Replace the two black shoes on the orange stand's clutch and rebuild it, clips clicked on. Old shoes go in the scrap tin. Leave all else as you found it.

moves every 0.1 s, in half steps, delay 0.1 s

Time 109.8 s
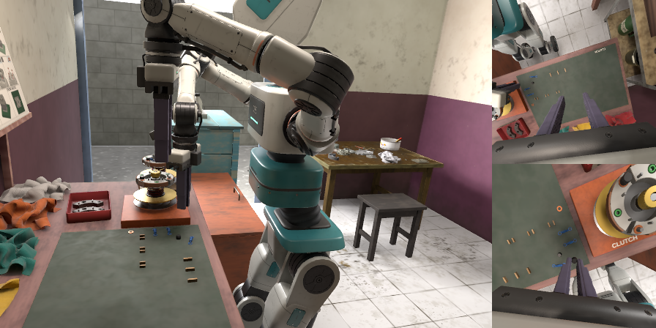C516 R461602495500600500526500596013e458504564 L462547422500600500510500401044e530506401

R473426557
R465454575
R459480584
R457500589502502500500
R460510582
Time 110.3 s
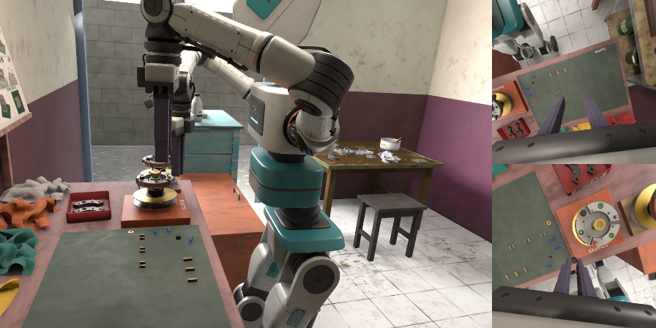C516 R453586512500600499526501596013e458497585 L462547422500600500510500401044e530506401

R475520554
R487526525
R495520507
hold
hold
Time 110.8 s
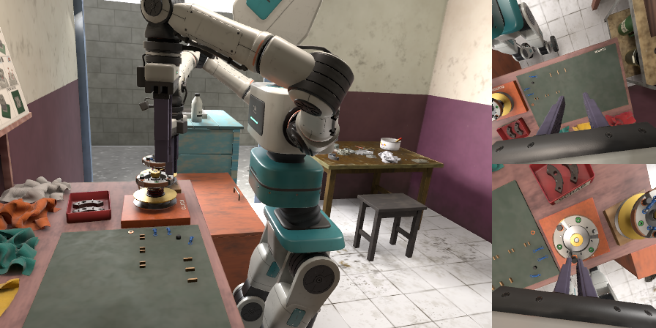C516 R447590525500600500527500596013e456499595 L462547422500600500510500401044e530506401

hold
R500506500
R500512500
R502516502
R502518500
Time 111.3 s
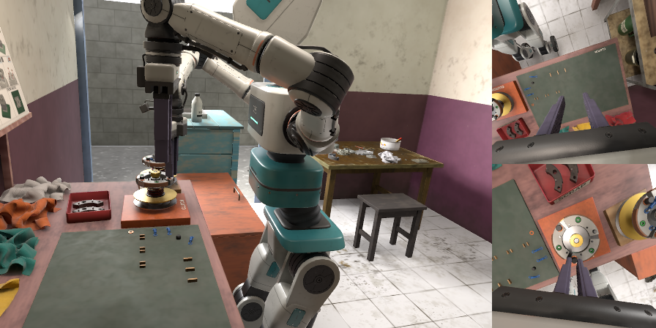C516 R447592525500600500527500596013e456500595 L462547422500600500510500401044e530506401

R500520500
R500522500
hold
hold
R500512502
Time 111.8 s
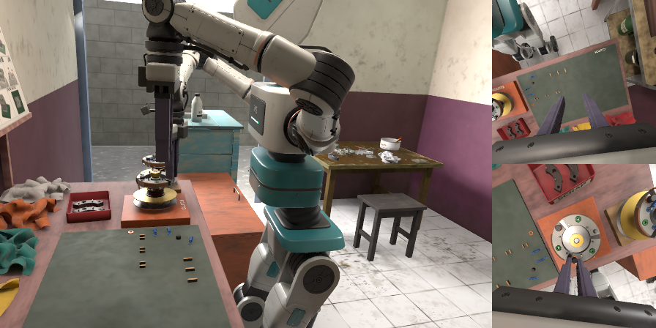C516 R447594525499600500527500596013e456500595 L463547422500600500510500401044e530506401

R500504502
R500500502
R500498500500500500510
R500500500500500500507
R500500500
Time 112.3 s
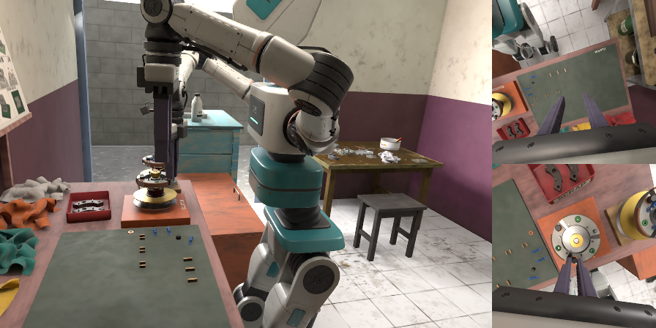C516 R447593525500600500527500596013e456500595 L462547422500600500510500401044e530507401

hold
hold
hold
R500482498500496500500
R496466493500492500504
R484466473500484500500
